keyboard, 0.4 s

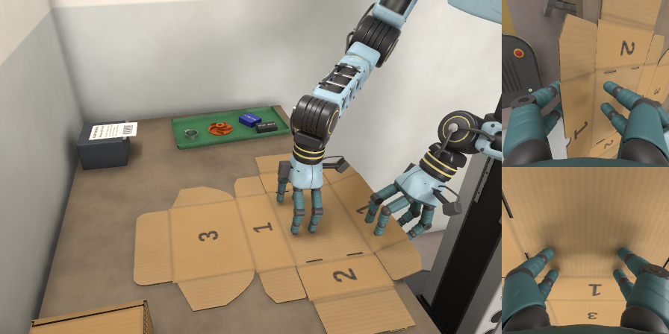R 91 536 640, -12 99 -2, 22 1 -98, 88, tips 18 -52 131, 19 53 130, -19 51 131, -19 -51 131. L 262 518 568, -46 88 -10, -86 -47 -19, 53, tips 19 33 131, 19 -36 131, -19 -36 131, -19 32 131. Base. Camera 554, 0 55 83, 100 1 0

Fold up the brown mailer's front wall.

R> index 0 0 1 L> a32 r29 s6 l1 x16 index 0 3 -1 middle 0 3 -1
